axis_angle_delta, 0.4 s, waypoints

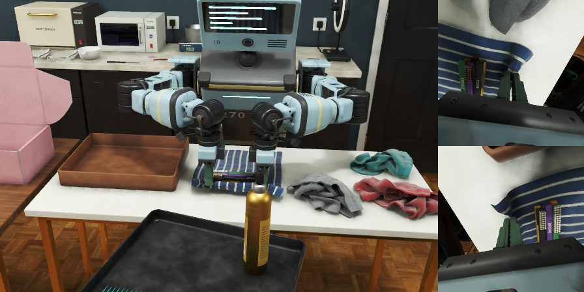R 581 -90 844, 4 1 -100, -100 0 -4, 2. L 586 69 844, 3 1 -100, 100 0 3, 6. Base. Camera 1674 38 1477, -90 -8 -43, -9 100 1

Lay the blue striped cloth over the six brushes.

right position: -6.5 -0.3 2.9; rotation: 0.00 -1.00 0.00 20.9; gripper: 0.3
left position: -6.6 -0.5 3.0; rotation: 0.00 -1.00 0.00 21.1; gripper: 0.4
base: 0.0 0.0 0.0
